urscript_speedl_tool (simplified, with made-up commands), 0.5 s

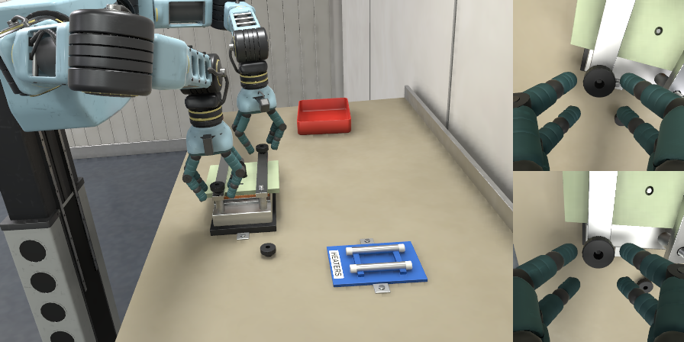R -116 431 858, 0 100 0, 100 0 5, 37, tips 19 -26 131, 19 27 131, -19 26 131, -19 -27 131. L -32 431 1068, 0 100 0, -98 0 -22, 38, tips 18 27 131, 19 -27 131, -19 -26 131, -19 27 131. Base. Camera 530, -4 42 91, 100 9 0

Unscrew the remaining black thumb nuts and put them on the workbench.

right: speedl(in_tool([0.018, -0.033, -0.001, 0.00, 0.00, 2.08]), a=5)
right: rq_move(195)
right: set_thumb([0.000, 0.010, 0.000])
right: set_index([0.000, -0.010, 0.000])
right: set_middle([0.000, -0.010, 0.000])
right: set_ring([0.000, 0.010, 0.000])
left: speedl(in_tool([0.017, -0.034, 0.000, 0.02, 0.00, 2.07]), a=5)
left: rq_move(200)
left: set_thumb([0.000, -0.012, 0.000])
left: set_index([0.000, 0.013, 0.000])
left: set_middle([0.000, 0.007, 0.000])
left: set_ring([0.000, -0.009, -0.001])
set_base([0.000, 0.000, 0.000])
